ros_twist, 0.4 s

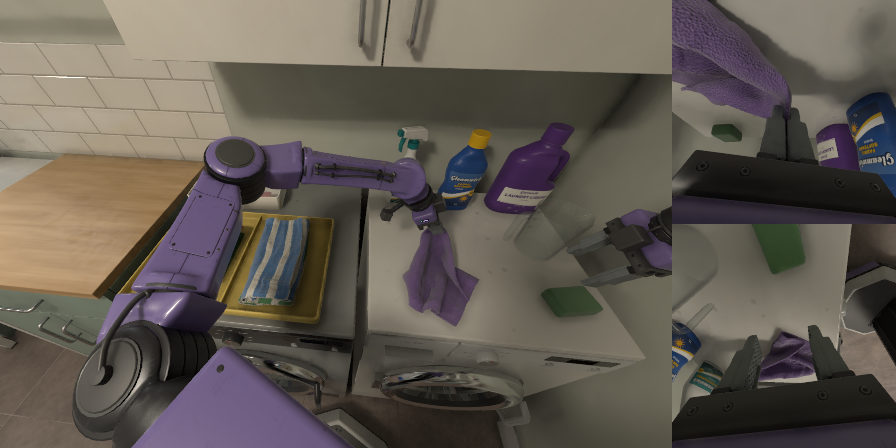R 603 -228 179, 6 27 -96, -89 -43 -18, 56. L 637 46 99, 35 -46 -81, 89 43 14, 6. Base. Head 32 46. Camera 118 42 573, 59 37 -72, 53 -85 0

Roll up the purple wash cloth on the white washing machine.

right_twist: {linear: {x: 0.000, y: 0.000, z: 0.000}, angular: {x: 0.00, y: 0.00, z: 0.00}}
right_gripper: {position: 0.056}
left_twist: {linear: {x: 0.093, y: 0.045, z: -0.078}, angular: {x: 0.09, y: 0.05, z: 0.00}}
left_gripper: {position: 0.007}
cmd_vel: {linear: {x: 0.000, y: 0.000}, angular: {z: 0.000}}
head: {pan: 0.00, tilt: 0.00}
